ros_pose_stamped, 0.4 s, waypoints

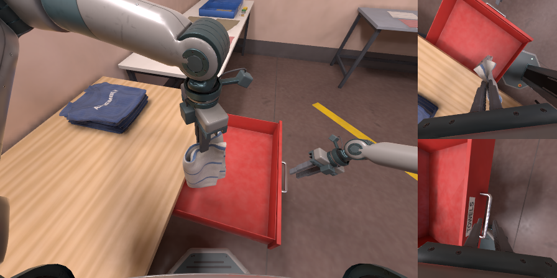R 501 -395 745, 13 45 -88, -24 -85 -47, 30. L 417 15 1065, 6 4 -100, -89 -45 -7, 8. Base. Head 0 50. Camera 132 -3 1435, 64 0 -77, 0 -100 0
right_pose: {position: {x: 0.5011, y: -0.3949, z: 0.7453}, orientation: {x: -0.961, y: 0.133, z: -0.033, w: 0.240}}
right_gripper: {position: 0.0297}
left_pose: {position: {x: 0.4170, y: 0.0150, z: 1.0645}, orientation: {x: -0.852, y: 0.522, z: -0.018, w: 0.032}}
left_gripper: {position: 0.0079}
base: {forward: 0.0000, left: 0.0000, turn_left: 0.000}
head: {pan: -0.001, tilt: 0.874}

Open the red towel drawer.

right_pose: {position: {x: 0.4907, y: -0.4154, z: 0.7831}, orientation: {x: -0.971, y: 0.107, z: -0.025, w: 0.214}}
right_gripper: {position: 0.0327}
left_pose: {position: {x: 0.3984, y: -0.0419, z: 1.0557}, orientation: {x: -0.906, y: 0.423, z: -0.013, w: 0.028}}
left_gripper: {position: 0.0040}
